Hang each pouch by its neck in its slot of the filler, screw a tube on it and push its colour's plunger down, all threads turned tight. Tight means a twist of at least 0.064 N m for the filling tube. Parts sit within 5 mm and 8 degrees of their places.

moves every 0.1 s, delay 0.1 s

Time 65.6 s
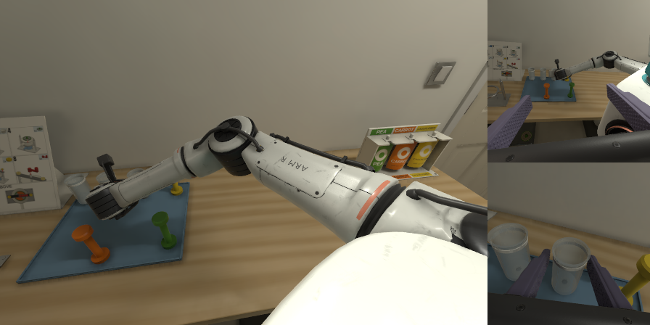C536 R414610378475550583596500529059e499546325 L437512200502534594597475507128e441560111 E457536

R500500500500500500496
hold
R500500500500500500496
hold
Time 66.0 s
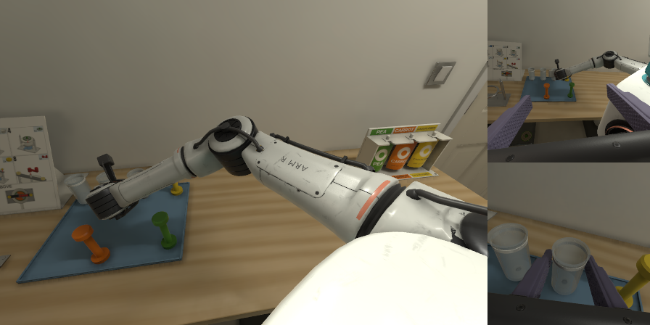C536 R414610379475550583596500529051e499546325 L437512200502534594597475507128e441560111 E457536

R500500500500500500496
hold
R500500500500500500496
hold
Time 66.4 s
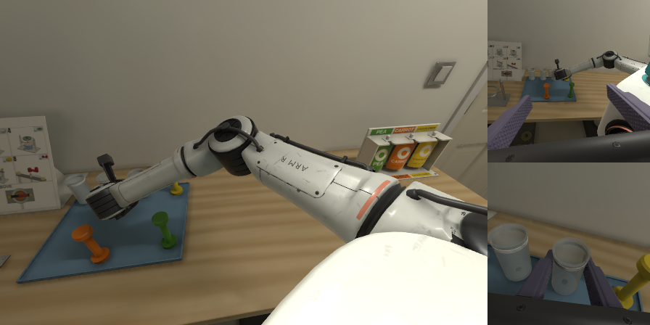C536 R414610378475550583596500529047e499546325 L437512200502534594597475507128e441560111 E457536

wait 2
R500497500
R500493500
R501486500
R502480500
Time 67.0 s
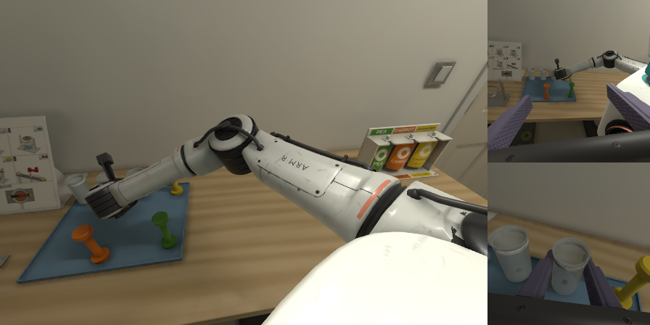C536 R414608378475550583596500529047e500544326 L437512200502534594597475507128e441560111 E457536

R506471501500501500500e506478505
R511464501500502500500
R519460502500503500506
R524459502500503500500
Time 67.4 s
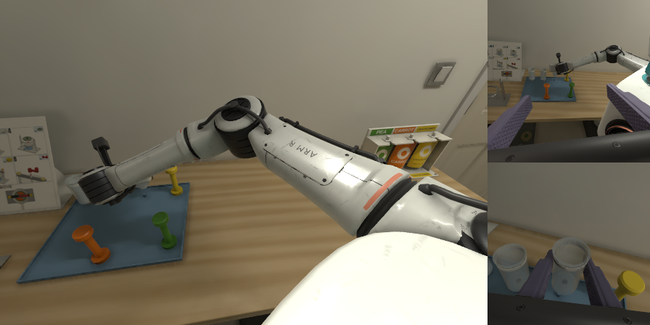C536 R418595379476550583596500527047e505534329 L437513200502534594597475507128e441560111 E457536

R528456503500504500500
R532455504500505499500
R534456504500505499500
R536460504500505500500e529474506
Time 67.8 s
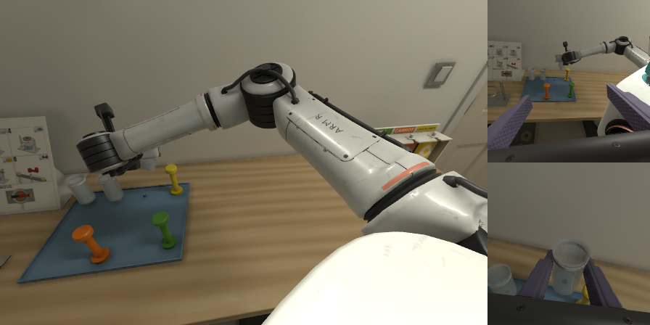C536 R431576380481550585598500522047e517522334 L437513200502534594597475507128e441560111 E457536

R539467504500505500500
R543475505500505500500
R548484505500505500500
R552492506500505499500
